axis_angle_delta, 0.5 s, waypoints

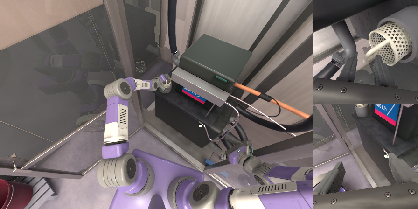R 324 -242 215, 58 60 -56, 71 -70 -1, 94. L 735 182 150, 86 -22 -46, -24 62 -74, 36. Camera 35 22 916, 49 16 -86, 32 -95 0

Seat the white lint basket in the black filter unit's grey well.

right position: 0.0 0.0 0.0
left position: -5.8 1.5 4.5
